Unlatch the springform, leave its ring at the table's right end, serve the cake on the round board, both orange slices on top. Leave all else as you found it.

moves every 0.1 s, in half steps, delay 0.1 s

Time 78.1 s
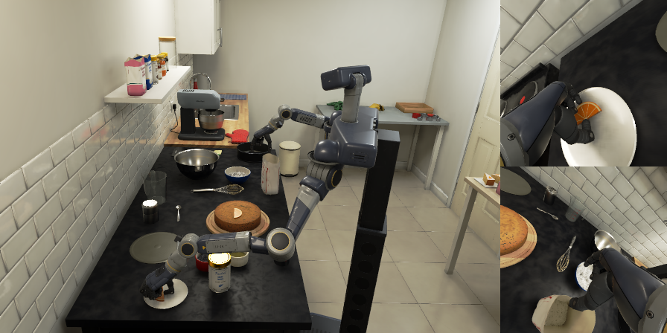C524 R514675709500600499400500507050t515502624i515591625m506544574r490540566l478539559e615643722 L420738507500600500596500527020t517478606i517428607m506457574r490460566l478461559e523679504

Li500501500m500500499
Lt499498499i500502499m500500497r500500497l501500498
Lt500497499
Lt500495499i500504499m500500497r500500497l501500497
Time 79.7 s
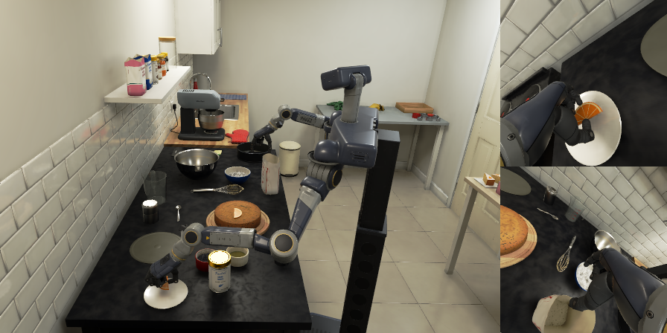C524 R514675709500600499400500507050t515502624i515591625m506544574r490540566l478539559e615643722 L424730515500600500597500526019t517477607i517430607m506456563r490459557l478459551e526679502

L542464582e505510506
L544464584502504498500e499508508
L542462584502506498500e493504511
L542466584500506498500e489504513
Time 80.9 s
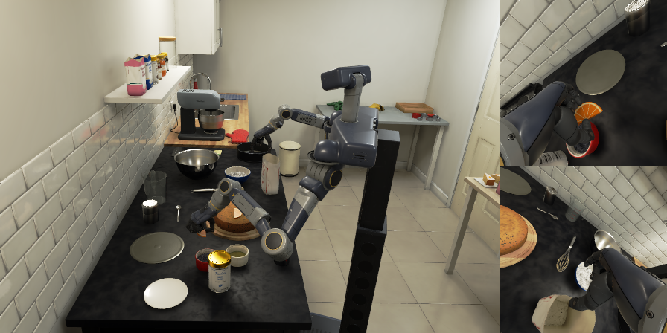C524 R514675709500600499400500507050t515502624i515591625m506544574r490540566l478539559e615643722 L452713572501600500599499515019t517477607i517430607m506455562r490458556l478458551e521684512

L544502587500506500500e468504550
L546500587500506500500e468502556
L546500587500506500500e469500560
L546502587e471498564
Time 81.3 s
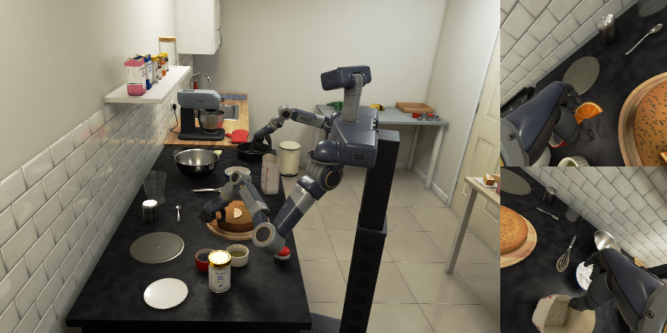C524 R514675709500600499400500507050t515502624i515591625m506544574r490540566l478539559e615643722 L462714592500600500599500511019t517477607i517430607m506455562r490458556l478458551e514686523

L544500587502504500500e472496568
L544500587502506500500
L544502586500506500500
L544500586500506500500
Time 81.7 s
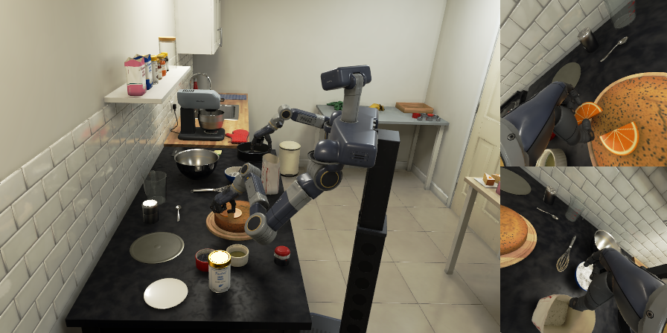C524 R514675709500600499400500507050t515502624i515591625m506544574r490540566l478539559e615643722 L472714612500600500600500507019t517477607i517430607m506455562r490458556l478458551e508685538

L544500586e485486578
L541502578502504500500e488484572
L536504566500504500500
L528512551500504500500
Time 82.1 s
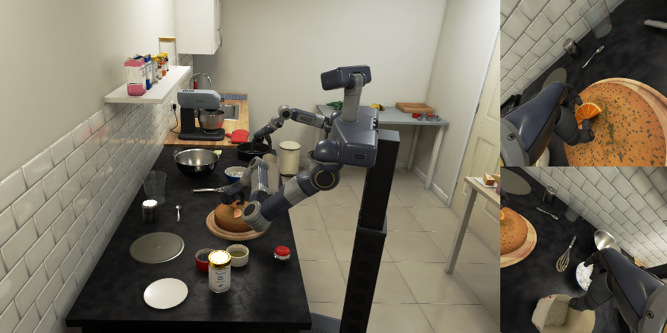C524 R514675709500600499400500507050t515502624i515591625m506544574r490540566l478539559e615643722 L481715631500600500600500504019t517477607i517430607m506455562r490458556l478458551e505683556

L520522536
L514526520
L507522507
L502514502
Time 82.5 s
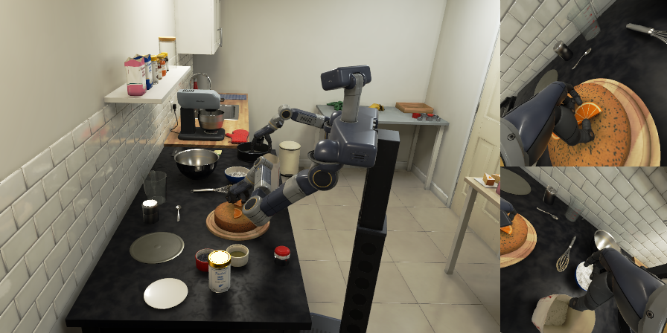C524 R514675709500600499400500507050t515502624i515591625m506544574r490540566l478539559e615643722 L486719640500600499600500502019t517477607i517430607m506455562r490458556l478458551e507683564

L502506498
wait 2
Lt500498499i500503499
Lt500500501i500501500
Lt500502500i500499500
Lt500503500i500497500
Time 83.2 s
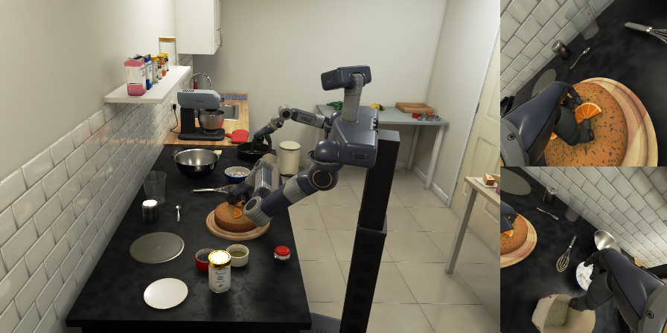C524 R514675709500600499400500507050t515502624i515591625m506544574r490540566l478539559e615643722 L486721641500600500600500502020t517477607i517430607m506455562r490458556l478458551e507684564

Lt499505501i499496500
Lt498506500i499494500m500501503r500501502l500501501
Li499494500m500501506r501503503l501502505
Lt498505500r500501506l500501503
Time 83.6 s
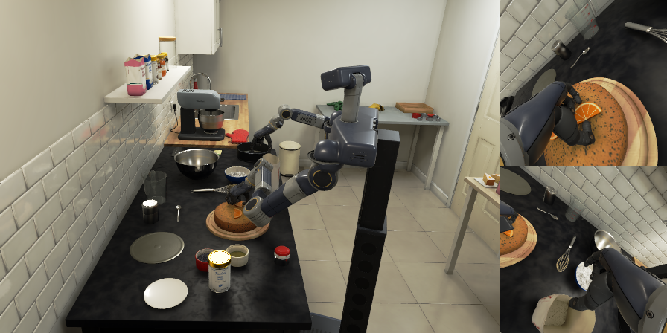C524 R514675709500600499400500507050t515502624i515591625m506544574r490540566l478539559e615643722 L486721641500600500600500502027t516481606i516425607m506456564r490458557l478459552e507684564

Lt499504500i500499500m500500506r500501504l501501505
Lm500500506r500500503l501501504
L502494496t500503500r500500502
L504482496m500500503r500500502l500501502
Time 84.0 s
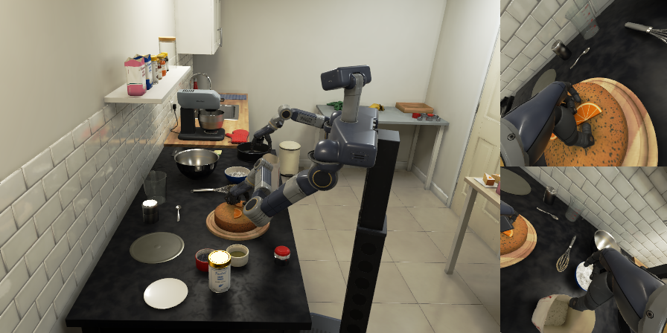C524 R514675709500600499400500507050t515502624i515591625m506544574r490540566l478539559e615643722 L486721641501600500600499502030t515484607i516422607m506456572r490460562l479461558e507684564

L502470498t501500500r500500502
L500462498t501498499r500500502l500500501e487480508
L500460498r500500502
L502468498
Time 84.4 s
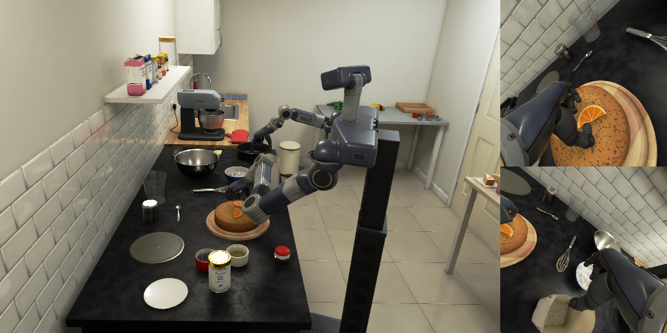C524 R514675709500600499400500507050t515502624i515591625m506544574r490540566l478539559e615643722 L486714641500600500600500502030t516484607i516422607m506456574r490460565l478461559e506681565

L502480498
hold
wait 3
L502498496
L501498494
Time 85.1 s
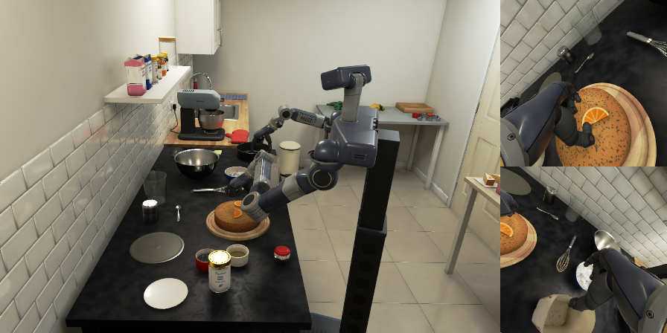C524 R514675709500600499400500507050t515502624i515591625m506544574r490540566l478539559e615643722 L486711641500600500600500502029t516483606i516422607m506456574r490460566l478461559e504679566

hold
hold
hold
L500484498t499507508i499492511
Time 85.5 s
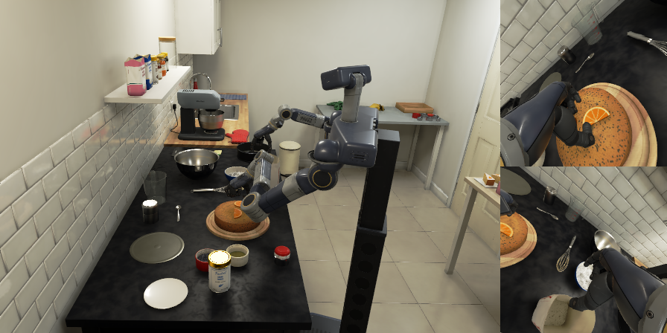C524 R514675709500600499400500507050t515502624i515591625m506544574r490540566l478539559e615643722 L486710640500600500600500502029t516483606i516422607m506456574r490460566l478461559e504680565

L500466498t499512515i499487518
L502448498t499516516
L502438498t498511509
L502432498t503506504i500496502e482464518
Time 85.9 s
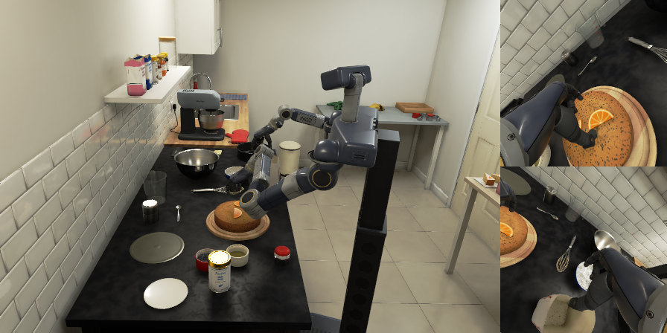C524 R514675709500600499400500507050t515502624i515591625m506544574r490540566l478539559e615643722 L486702641500600500600500502050t515497623i515409625m506456574r490460566l478461559e503677567

L502430498t501501501e480460518
L502432498t500501500i500498500e478454515
L502440498e471436507
L502452496e472436499
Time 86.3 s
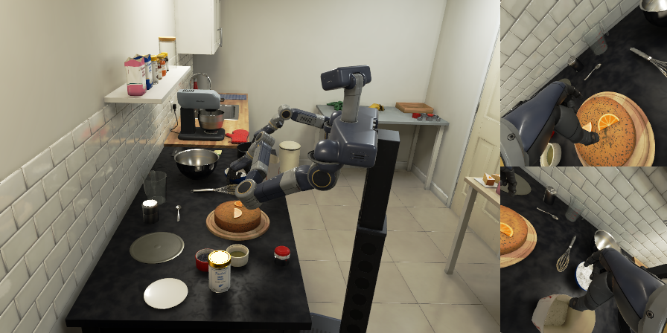C524 R514675709500600499400500507050t515502624i515591625m506544574r490540566l478539559e615643722 L486687641500600500600500502054t516500624i515406626m506456574r490460566l478461559e499668571

L500466496e480450498
L502482496e490474499
Le498494500
hold
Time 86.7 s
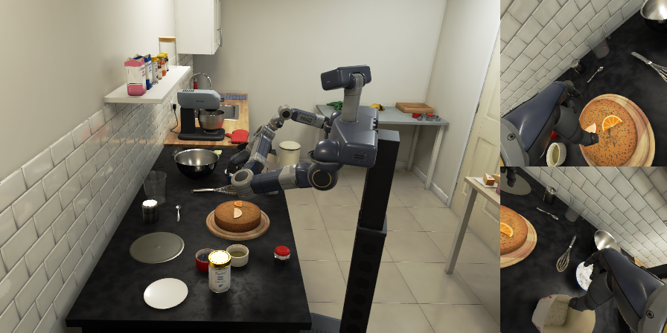C524 R514675709500600499400500507050t515502624i515591625m506544574r490540566l478539559e615643722 L486681640500600500600500502055t515501624i515406625m506456574r490460566l478461559e494658570

hold
hold
hold
hold
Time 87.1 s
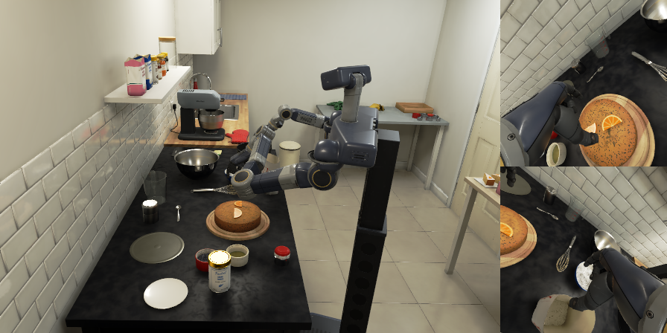C524 R514675709500600499400500507050t515502624i515591625m506544574r490540566l478539559e615643722 L486681641500600500600500502055t515501624i515406625m506456574r490460566l478461559e494658570

hold
hold
hold
hold
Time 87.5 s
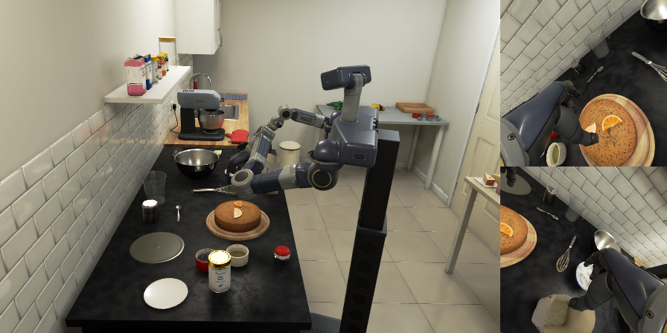C524 R514675709500600499400500507050t515502624i515591625m506544574r490540566l478539559e615643722 L486681641500600500600500502055t515501624i515406625m506456574r490460566l478461559e494658570

done
